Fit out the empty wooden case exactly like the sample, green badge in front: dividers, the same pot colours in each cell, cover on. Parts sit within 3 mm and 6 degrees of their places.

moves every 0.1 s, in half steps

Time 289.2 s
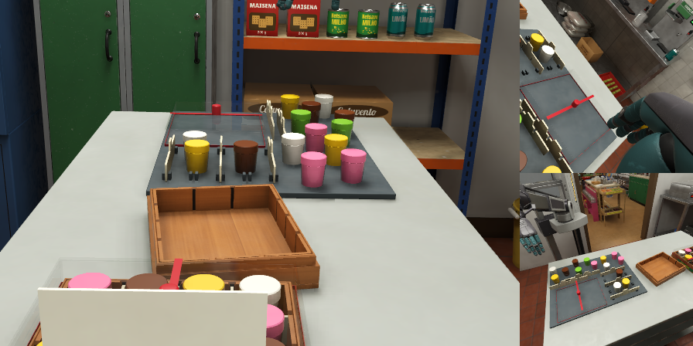C520 R523528597500600500408500460093t515490622i521603619m504605623r487605619l472601598e570486605

R499500498
B501503498
B504509493
R498500496 B509518487
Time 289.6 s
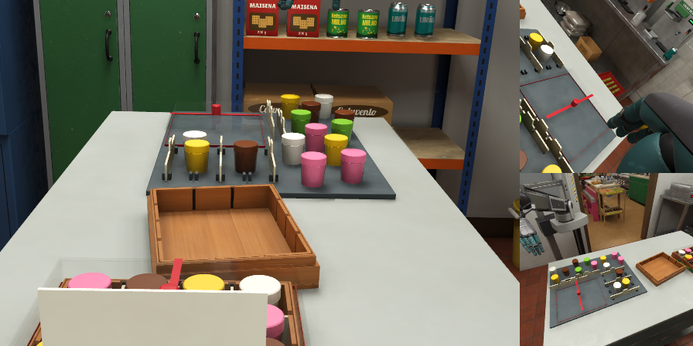C520 R524528597500600500408500461093t515490622i521603619m504605623r487605619l472601598e570486604

B513527481
B517535475
B521543469
B524549465
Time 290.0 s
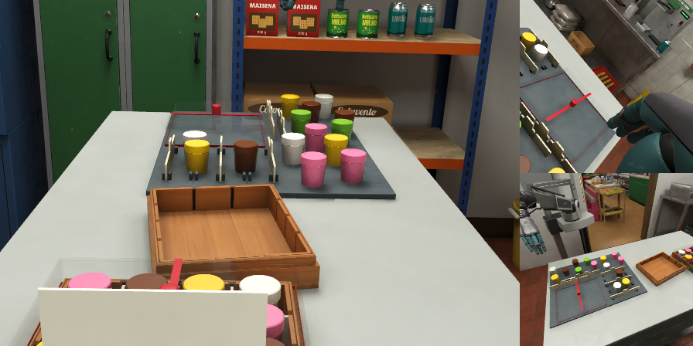C520 R525528593500600500405500469093t515490622i521603619m504605623r487605619l472601598e572486598

B527553461
B530557457
B531560455
B531562455
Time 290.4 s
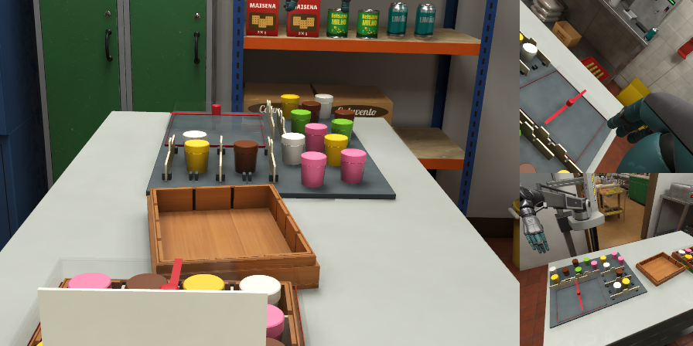C520 R526528589500600500402500481093t515490622i521603619m504605623r487605619l472601598e574486588

B531562456
B530559457
B528555459
B526551463
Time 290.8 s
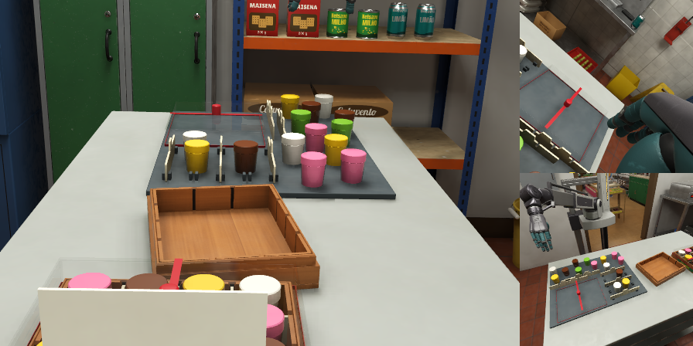C520 R527528583500600500400500494093t515490622i521603619m504605623r487605619l472601598e574486576

B523546467
B519539471
B514530478
B510522484
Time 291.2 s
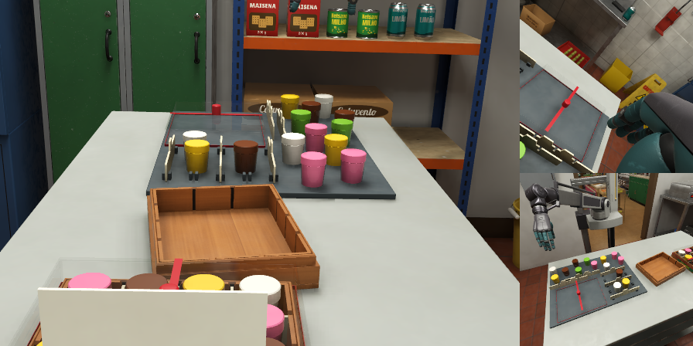C520 R528528580500600500400500501093t515490622i521603619m504605623r487605619l472601598e574486569

B506513491
hold
hold
hold
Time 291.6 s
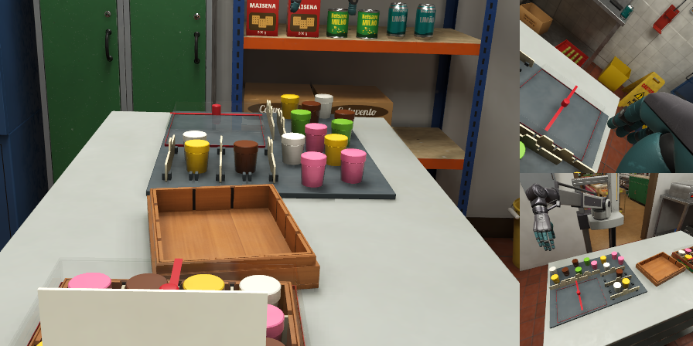C520 R528528580500600500400500503093t515490622i521603619m504605623r487605619l472601598e574486567

hold
hold
hold
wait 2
Ri501500500r500496501
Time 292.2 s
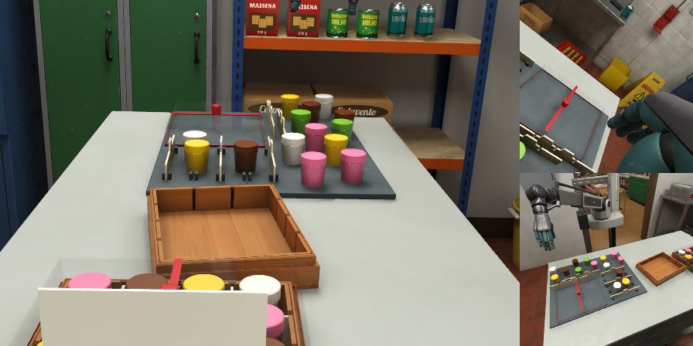C520 R528528580500600500400500502093t515490622i521603619m504605623r487605620l472601598e574486567

Rm501500500r500473503l501488505
Ri502500500m502500500r501446490l504462505
Rr503439468l508441489
Rr504456458l508447470
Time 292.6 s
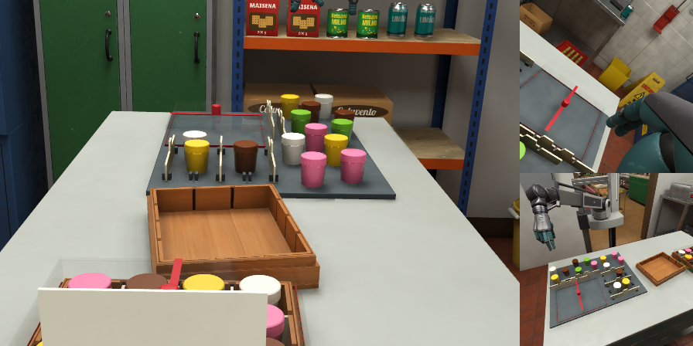C520 R528528580500600500400500502093t515490622i523603619m506605623r489543602l476551598e574486567

Rr502481472l506471471
Rr501495490l503491484
Rr500499497
R496506495t500503500i500498501m500497500r501499495l502499495
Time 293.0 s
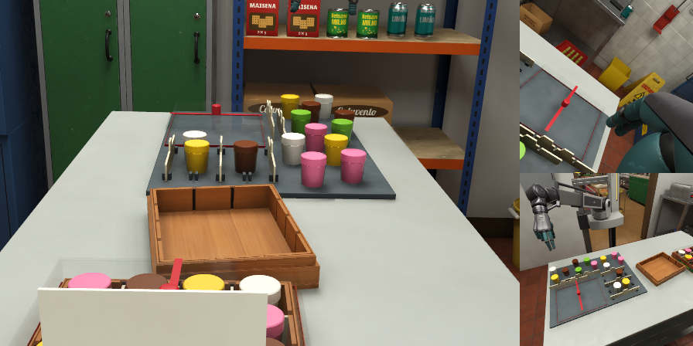C520 R528528580500600500400500502093t515490622i523603619m506605623r491532582l481533575e574486567

R488522483t500506500i500495502m500494500
R479540468500498500500t500509500i500492502m500491500
R471562449500496500500t500510500i500490503m500490500
R464576439500496500500t500511500i500491502m500489500
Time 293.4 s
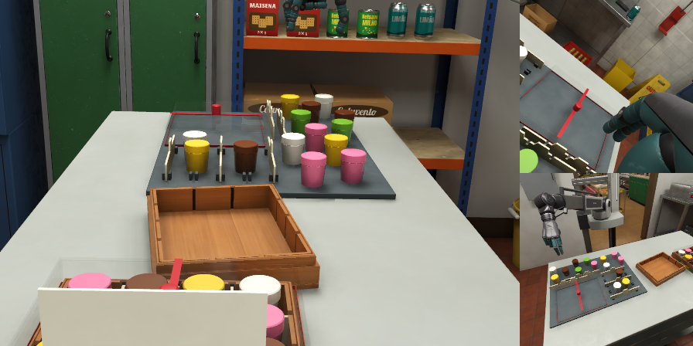C520 R523538571500600500400500501078t515501622i523594622m506594623r492532578l482533571e571493562

R462582434500494500500t500511500i500493502m501489500
R459584433500494500500t500510500i500492501m501489500
R459584433500494500500t500508500i500491500m500489500
R463578436500494500500t500506500i500490500m500489500
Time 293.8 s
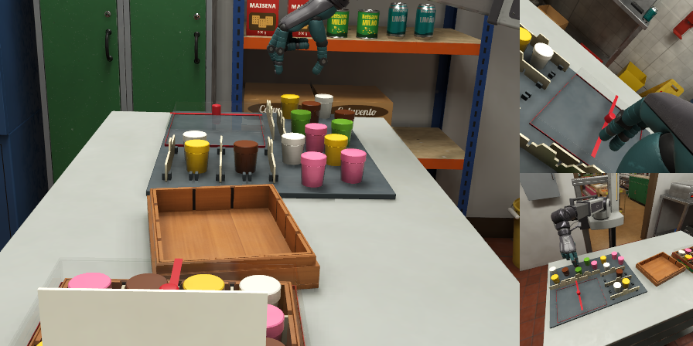C520 R515557557500600500400500496054t515513622i523582623m506580623r492532578l482533571e564509550

R469568444t500505500i500491500m500489500
R474554457500498500500t500506500i500490500m500489500
R482538469t500506500i500490500m500489500
R489524481t500507500i500489500m500494500
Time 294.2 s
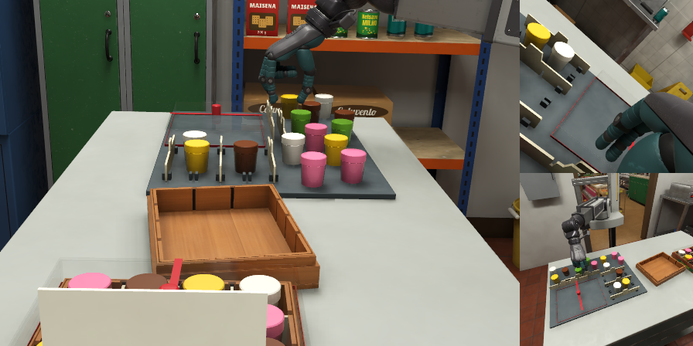C520 R510567548501600500400501495033t515520622i523570623m506566623r492532578l482533571e560519542

R493512490t500507500i500494500m500495500
Rt500508500i500495500m500498500
Rt500505500
Rt500505500
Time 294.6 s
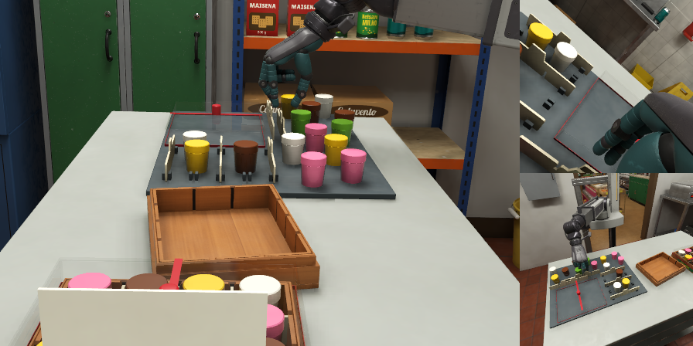C520 R510568547500600500400500495021t515527622i523564623m506563623r492532578l482533571e559520541

Rt500502499i500498499m500499499
R500502500i500499500m500499500
R499514503t500501500
R497530503499498503500t500507498i500497499m500497499r500499498l501499498
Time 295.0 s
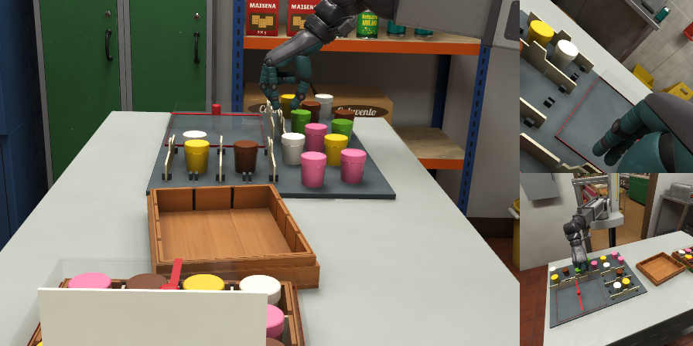C520 R509570548500600500400500495018t516530622i523563623m506562623r492532578l482533571e559521541

R496536502t499500500i501500500m500499500r499500500l501500500
R498534501500500500500t499502500i500497499m500496500
R498524501t500502501i500499500m500496501l500500501
R500516500i500498500m500496500
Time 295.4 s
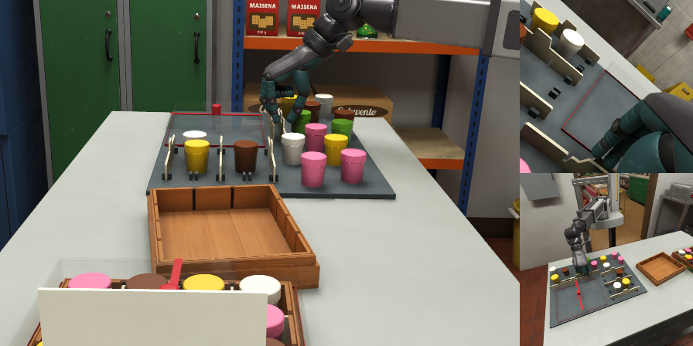C520 R509576548499600500400499494011t515533622i524560622m506558623r491532579l482532571e559527542

R500510500t500504500
Rt500504500i500499500
Rt500502500
Rt500504499i500498500m500497499r500499498l501500499
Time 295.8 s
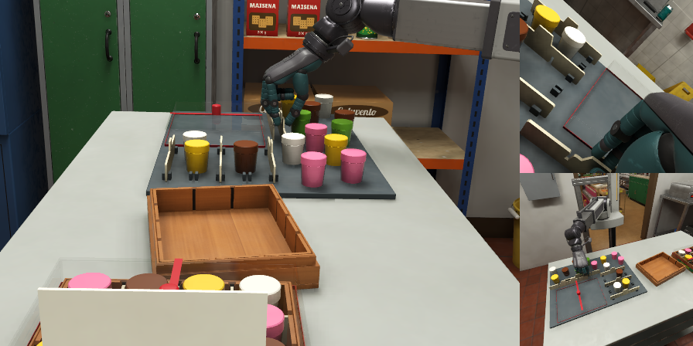C520 R509577548499600500400499494006t515537622i524559622m506557623r491532579l481532571e559528542

Rt499500500i500499500m500499500r500500499l501500500
Rt499500500
Rt500504498i499498499m500498499r500500499l501500500
Rt501509497i499495499m499495498r500499496l501499497
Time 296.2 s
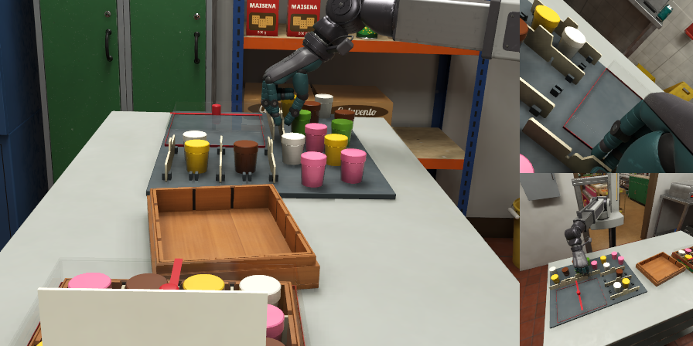C520 R509577548499600500400499494001t515539621i523557622m506555622r491532578l482532570e559528542

Rt502511496i499495498l502499496
Rt501509497r500499496
Rm500496498r500499496l502500496
Ri499496499m500495498r500499496l501500496
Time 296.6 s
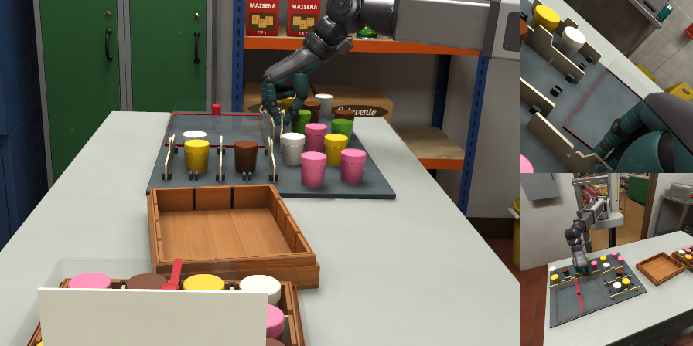C520 R509577548499600500400499494000t515541620i523556621m506554622r491530573l483531564e559528542

Rt501507497r500499496l501499496
Rr500499496l501500496
Rr500499496l501500496
R499498498r500499496
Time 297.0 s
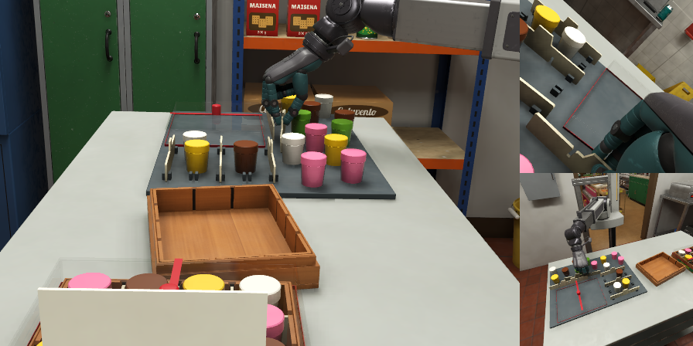C520 R509577548499600500400499494000t515541621i523556621m506554622r492529569l483530559e559528542

R499480498r500500496l500500498
R498458501i500496499r500500496l500501498
R498438501
R498428496t500508497r500500496
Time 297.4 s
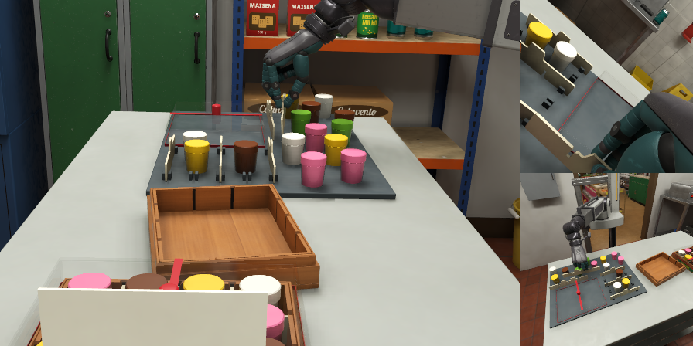C520 R509567548499600500400499494000t515541621i523556621m506554622r492529565l483531556e559521542

R493438475
R487458447
R479476417500498500500
R476490395500496500500
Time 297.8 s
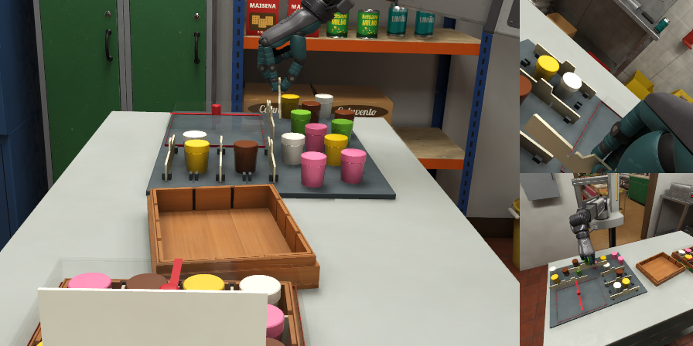C520 R506559534499600500400499493000t515541621i523555621m506554622r492529564l483531556e557513533

R472496381501496502500
R471500379501496502500t500509497i499495499m500494498
R473502379501494502500
R474500382501494502500
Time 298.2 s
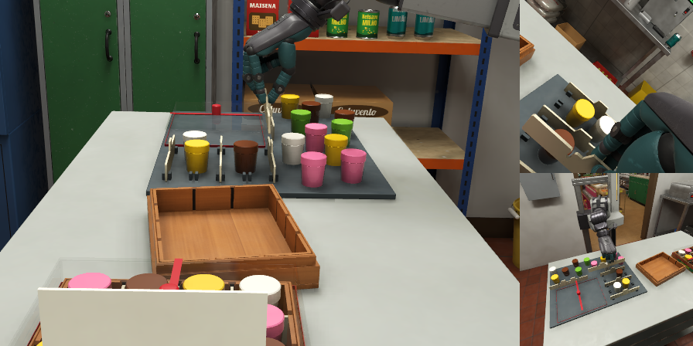C520 R501558508498600502401499490000t515540621i523555621m507554623r492529564l483531556e553512511

R472500381499494503500
R472500381499494503500
R472500381501496502500
R474500381501496502500
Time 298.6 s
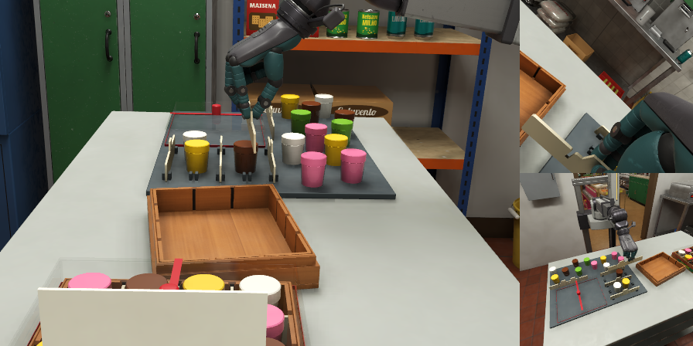C520 R495558482497600503401497486000t515540621i523555621m507554623r492529564l483531556e549513490

R474500381499494503500
R473500383499494503500
R473500383501494502500
R472500381
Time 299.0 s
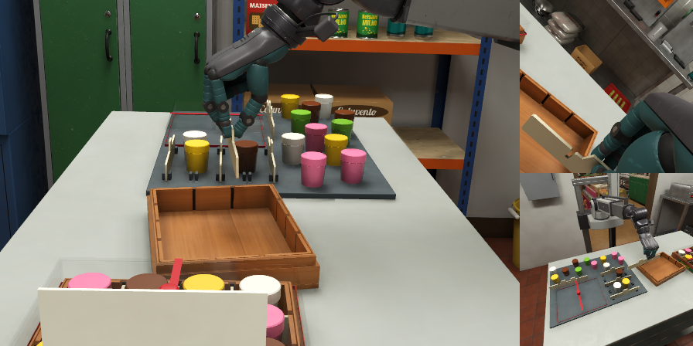C520 R489558456496600503402496482000t515540621i523555621m507554623r492529564l483531556e543513469

R472502381499496503500
R474506387499496503500
R478518400
R481530423498498501500
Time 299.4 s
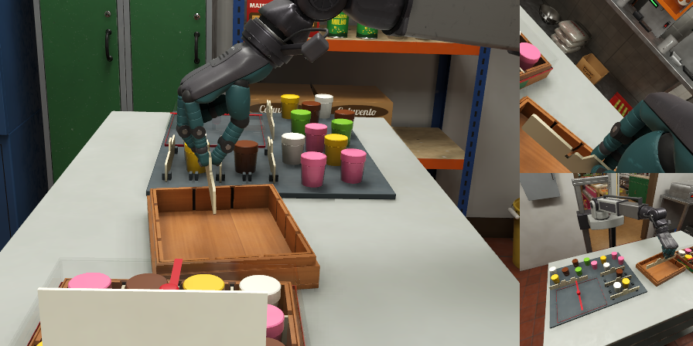C520 R484561432495600504402496481000t515540621i523555621m507554623r492529564l483531556e538514448

R487534451
R495532478
R498522495
R500508500
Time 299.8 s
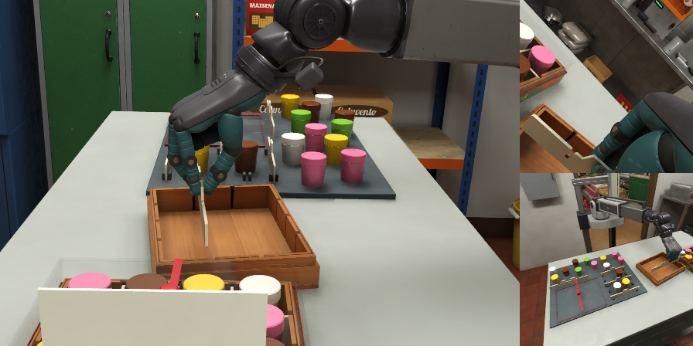C520 R483567427495600503402495480000t515540621i523555621m507554623r492529564l483531556e536520442

Rt501510496i500497499m499494496
hold
hold
hold
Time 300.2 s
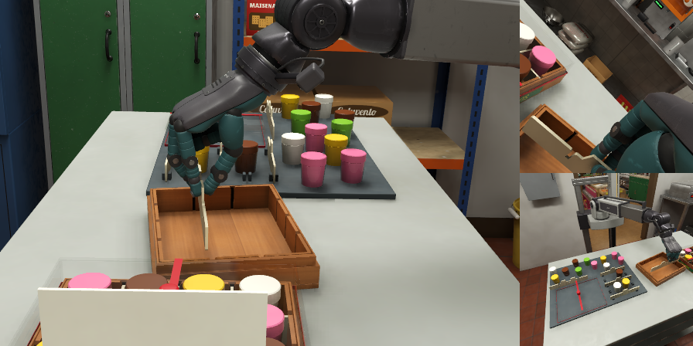C520 R483567427494600503402495480000t515540621i524555621m506554622r492529564l483531556e536520442

R497500503
R498500505
R498498505
hold
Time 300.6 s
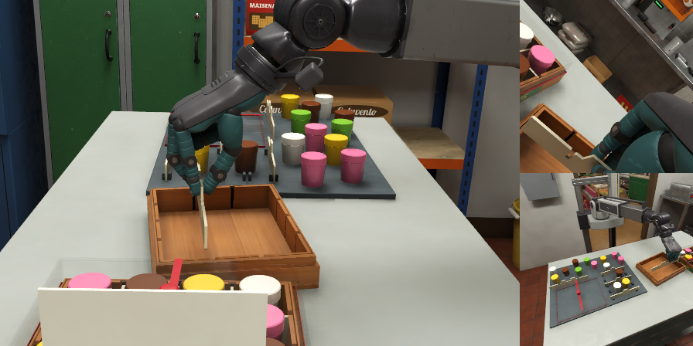C520 R483567427494600503402495480000t515540621i524555621m506554622r492529564l483531556e536520443

hold
hold
R503504501503494501500
R506508499504490500500
hold
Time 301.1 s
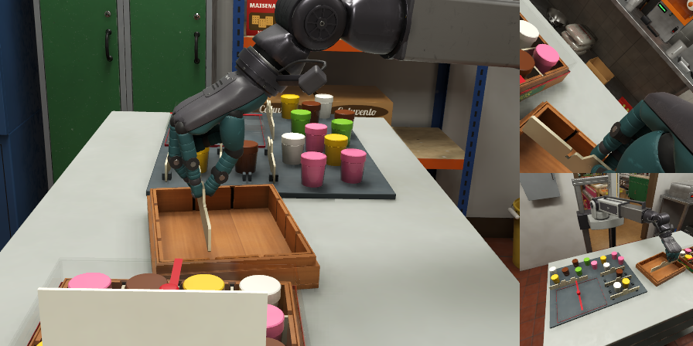C520 R483568427494600504403495476000t515540621i524555621m506554622r492529564l483531556e536521443

hold
hold
R501502502500498500500
R501504502
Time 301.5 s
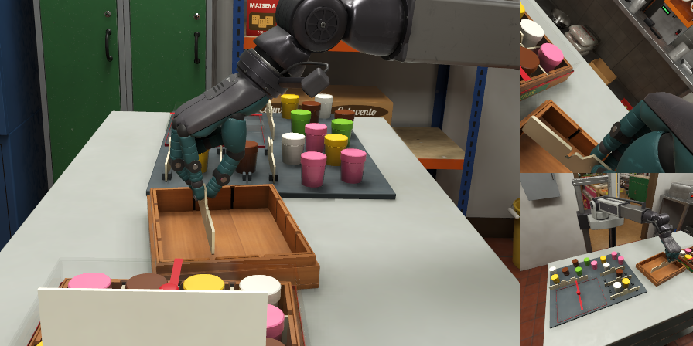C520 R484568427494600505403495475000t515540621i524555621m506554622r492529564l483531556e536521443

R501506502500498500500
R501510502
R501512502
R500512500
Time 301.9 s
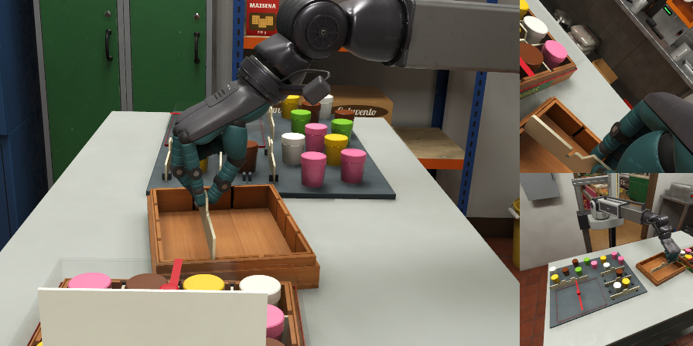C520 R484570427494600505403495474000t515540621i524555621m506554622r492529564l483531556e537523443

R500510500
R500510500
R500510500
R498510501
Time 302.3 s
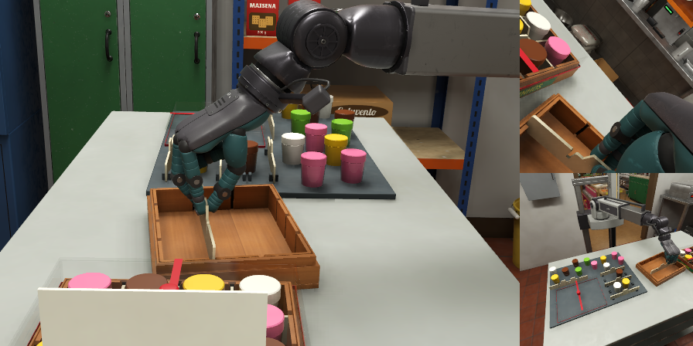C520 R484573427494600505403495474000t514540621i524555621m506554622r492529564l483531556e537525443

R499510503498500501500
R499512503496500500500t502511496i499497499m500495498
R500512504
R500512504497500499500
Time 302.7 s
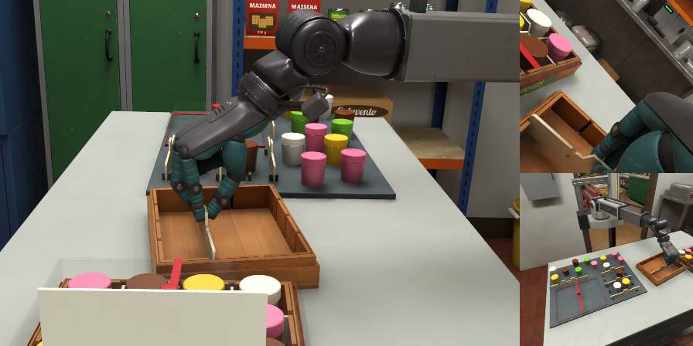C520 R484575427494600503403495474000t515541621i524555621m507554622r492529564l483531556e537527444

R500512504497500499500
R499510503
R499510503
R499510503
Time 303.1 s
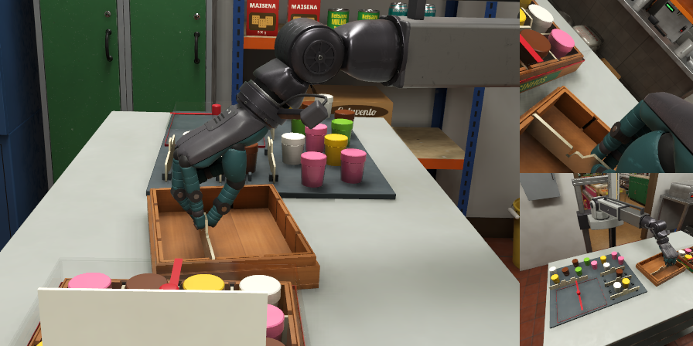C520 R484578427495600502403495474000t515541621i524555621m507554623r492529564l483531556e537529444

R499510503498500501500
R499506503
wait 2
Rt501507497i499497499m499495498r500500499
R499500503t500502499i500499499m500499499
Rt500499500i500501500m500501500r499500500l500500499
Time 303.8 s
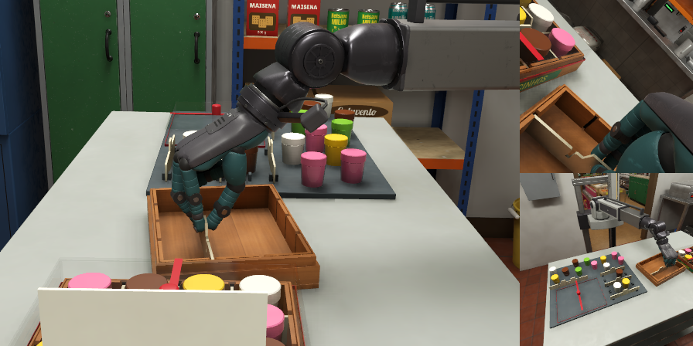C520 R484578427494600501403495474001t515540621i524556621m507555623r492529564l483531556e537530445

Rr499500500l500500499
Rt500499500i500501500m500501500r500500499l500500501
Ri500501500m500501500r501500500l500500501
Rt500497500i500504501m500504500r500500501
Rt500495500i500505501m500506500r500500503l500501504
Rl500500506
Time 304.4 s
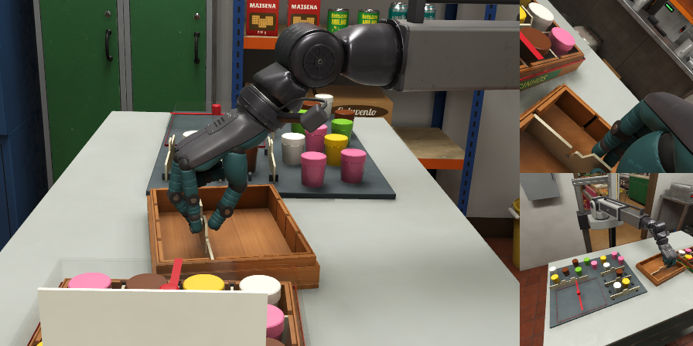C520 R484578427494600501403495474010t515536621i524561623m507560623r492529567l482532558e537530445

Rr500502509l500500507
R498494501m499501500l500500510
R498472501t500499501r500501505
R501450506t500500501i500499500m500499500r500501503
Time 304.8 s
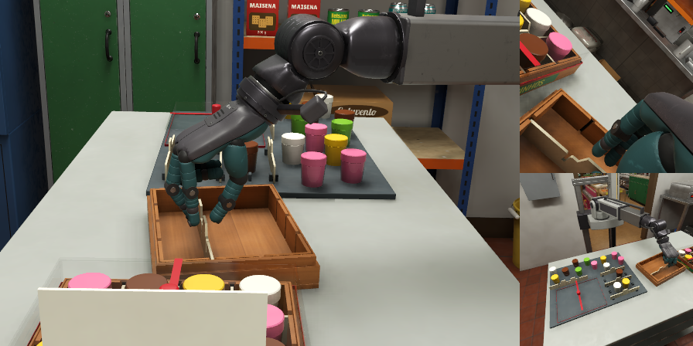C520 R484574427494600501403495474013t515534622i524562623m506562623r492530575l482531568e537528445

R503440527m500499500r499501503
R507446551499500498500l500501502
R511462585499502498500l500501502
R515478614499504498500
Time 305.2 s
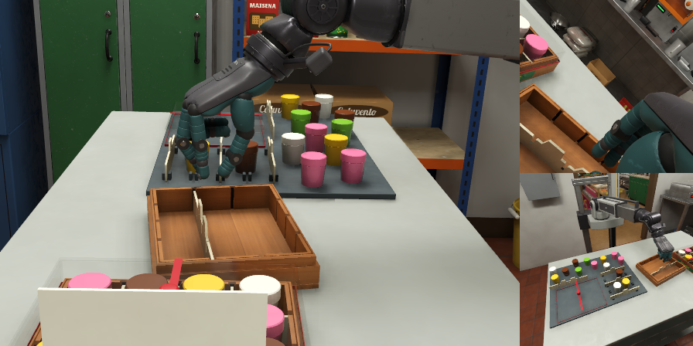C520 R486564441495600501403495475012t515534622i524561623m506561623r491532578l482532570e538519453

R517490628499504498500
R517498628501504497500
R515500629501506497500
R515500629501508497500
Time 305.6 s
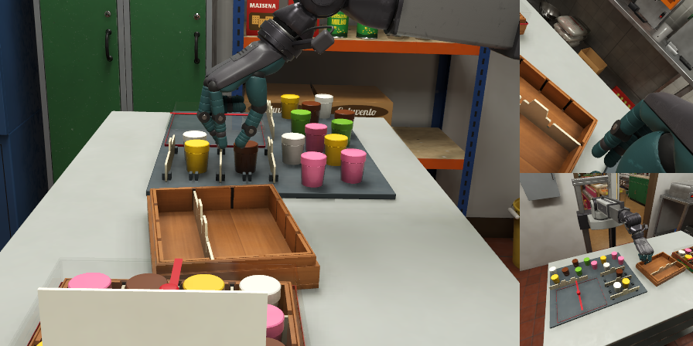C520 R490564469496600501402496479012t515534622i524561623m506561623r491532578l482532570e542517476

R517500628
R517500628502506499500
R517500628499508498500
R517500628499508498500
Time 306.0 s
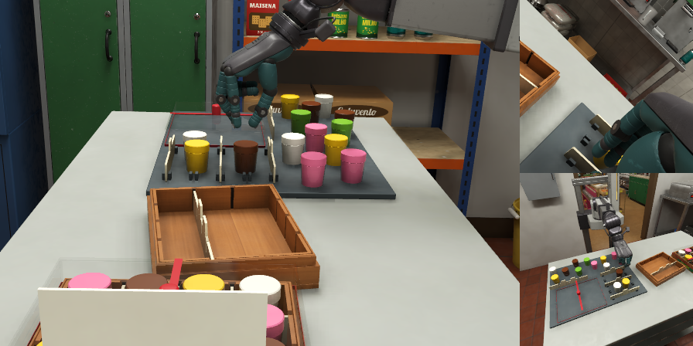C520 R494564496497600500401497484012t515534622i524561623m506561623r491532578l482532570e546517498

R517500628501508497500
R517500628501508497500
R517500628501506497500
R517500628501506497500
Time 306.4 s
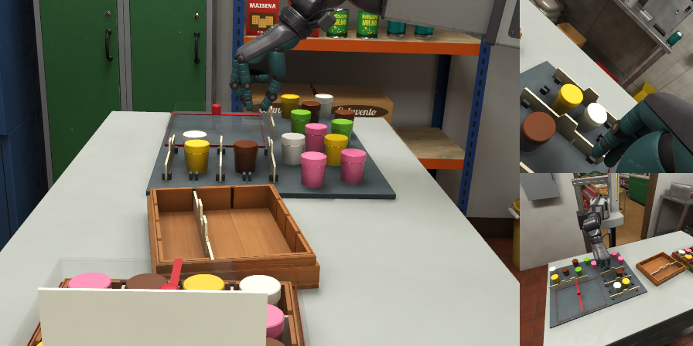C520 R498564524498600500401498489012t515534622i524561623m506561623r491532578l482532570e549517520

R515500629501506497500
R515502624501506497500
R516504626501506497500
R517506624500506500500
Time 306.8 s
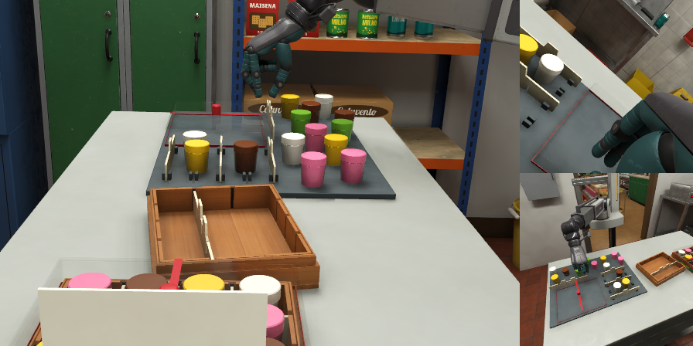C520 R501564552500600500400500493012t515534622i524561623m506561623r491532578l482532570e551517543

R514514607500504500500
R512520587
R508526558
R502526530
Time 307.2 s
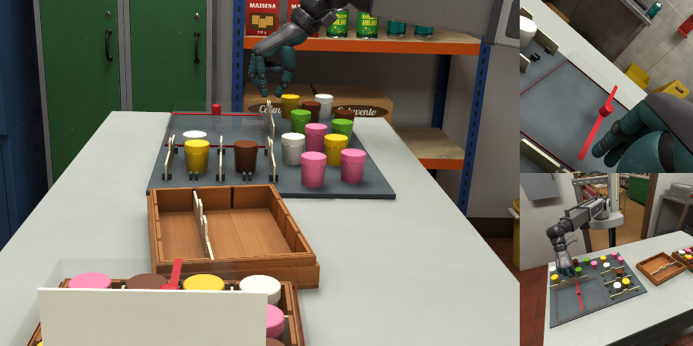C520 R504569568500600499400500494012t515534622i524561623m506561623r491532578l482532570e552520559

R500516511
hold
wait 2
R498500501
hold
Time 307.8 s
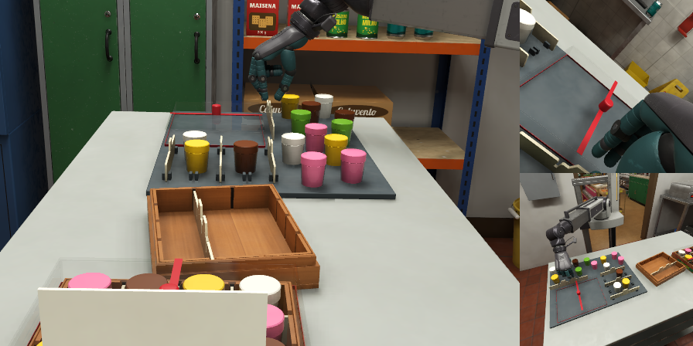C520 R504570569500600500400500494012t515534622i524561623m506561623r491532578l482532570e552522561

R499500498
hold
hold
R497502499
R499510498502502499500
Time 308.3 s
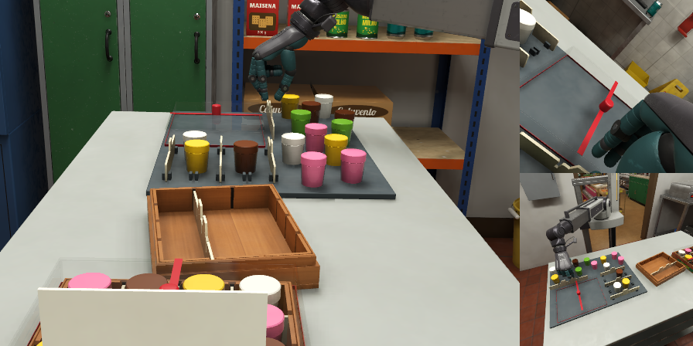C520 R504570568500600500400500494012t515534622i524561623m506561623r491532578l482532570e552522560

R500518496
R498526496
R497528499t500502500i500498500m500499500
R498522501t500505500i500496499m500496500
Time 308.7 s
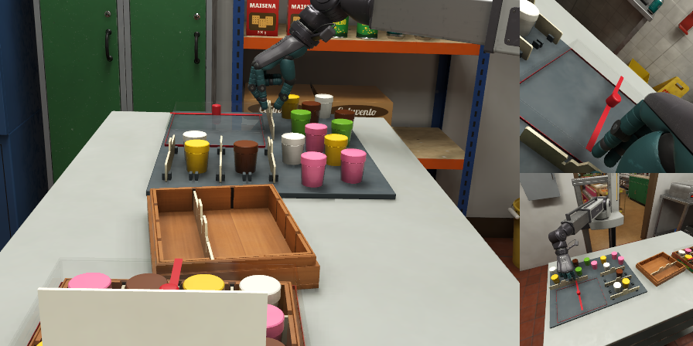C520 R504575568500600501400500495011t515535622i524560622m506561623r491532578l482532570e552526559

R500514500i500496499m500496500
R500508500t501503499i500499500m500499500
Rt501507497i499498500m500498499r501499497l501500498
Rt500501500i500503501m500499500r501500500l500500501
